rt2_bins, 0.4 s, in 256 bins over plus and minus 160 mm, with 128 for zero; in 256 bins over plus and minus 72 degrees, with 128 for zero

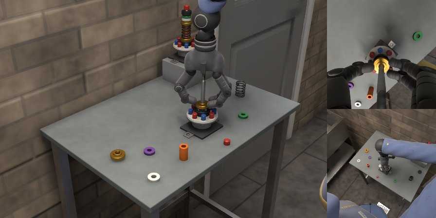R 569 47 85, 0 -1 -100, -84 -54 0, 31, tips 0 -28 159, 15 25 160, -15 24 160. Camera -57 929 686, 57 -65 -50, -75 -66 -1

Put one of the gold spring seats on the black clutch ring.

0 128 128 128 128 128 128 185 128 120 129 128 136 129 128 137 129
